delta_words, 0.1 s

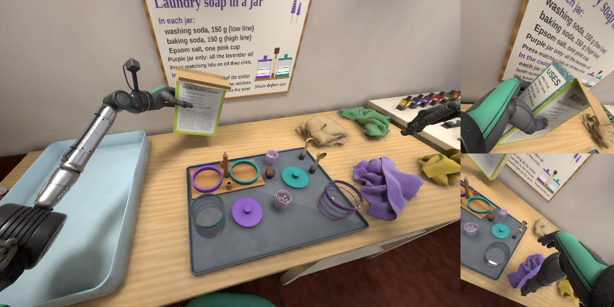R 408 215 234, -1 100 0, -21 0 98, 96, tips 15 -12 123, 21 106 124, 4 106 125, -13 107 122, -28 104 102. L -156 273 558, 88 42 23, 26 -1 -97, 49, tips 15 -14 124, 20 -77 125, 3 -77 125, -13 -77 121, -28 -77 109. Base. Head 3 37. Camera 498, 0 70 72, 100 1 0

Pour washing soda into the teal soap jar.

R near 1t500500500 L up 4 near 2 tipaway 0 close 15t505469493i501516497m501509498r500503500l500501500 B500500500
